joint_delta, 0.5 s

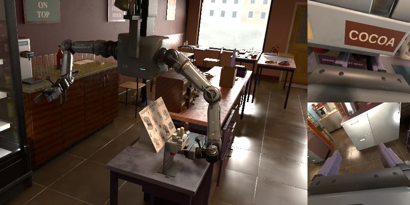R joints -8 90 -41 122 37 -17 -98, 496 -399 293, 96 14 -24, 9 -97 -22, 94. L joints 16 63 -80 55 46 95 -109, 286 410 110, 5 -100 -7, -100 -5 0, 41. Torso joints 537. Base. Camera 1649 907 860, -85 -41 -32, -45 89 6

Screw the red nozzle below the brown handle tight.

R499499499501501500499500 L462504547487489525490499 B500500499
